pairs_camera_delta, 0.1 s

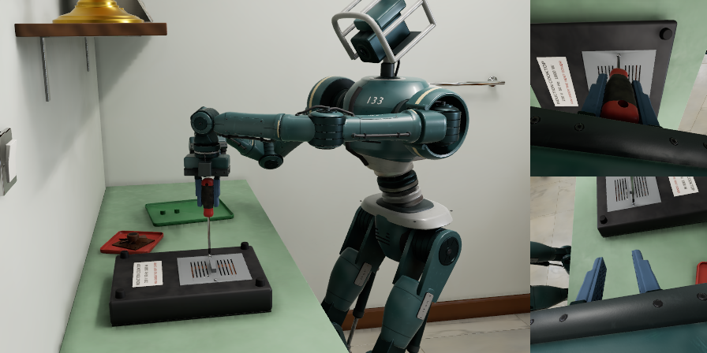R -156 -15 1787, 20 81 -55, -97 6 -25, 36. L -146 65 1544, 0 97 25, 100 1 -6, 31. Base. Camera 659, -1 -97 -25

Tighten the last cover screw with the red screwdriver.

R: position x=+0 y=+0 z=+0 | L: position x=-1 y=+0 z=+0 rotation rx=-0.2 ry=-28.6 rz=-7.3 grip=-31 | base forward=+0 left=+0 turn_left=+0.0
